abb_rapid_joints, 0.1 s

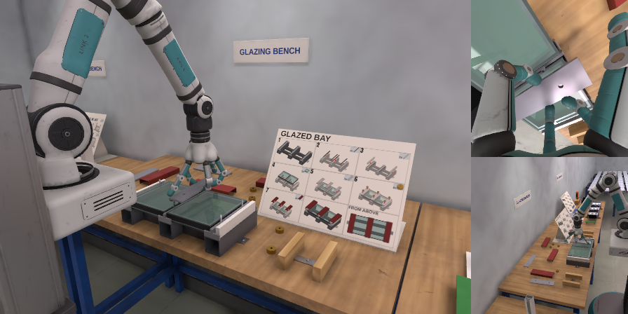R joints 10 19 130 0 32 80, 451 -69 117, 0 0 -100, 0 -100 0, 46, tips 0 -34 134, 111 -36 130, 16 24 132, -17 25 132, -110 -35 132. Torso joints 753. Base. Camera -305 -687 512, 80 52 -30, 54 -84 -2
MoveAbsJ [10.1,18.6,129.6,-0.2,31.6,80.0], vmax, fine, tool0;
g_MoveTo 46.1;
Set_thumb [0.0,-33.8,134.5];
Set_index [110.8,-36.1,129.8];
Set_middle [16.4,24.4,132.2];
Set_ring [-17.1,24.7,132.4];
Set_little [-109.9,-35.4,132.0];
Set_torso [752.8];
Set_base [0.0,0.0,0.0];

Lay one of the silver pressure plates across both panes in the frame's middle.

MoveAbsJ [9.4,18.4,129.9,0.0,32.1,80.4], vmax, fine, tool0;
g_MoveTo 31.3;
Set_thumb [0.0,-22.0,128.3];
Set_index [110.7,-36.1,130.1];
Set_middle [12.2,14.7,126.7];
Set_ring [-13.5,15.3,127.4];
Set_little [-112.2,-36.1,129.7];
Set_base [0.0,-0.1,0.0];
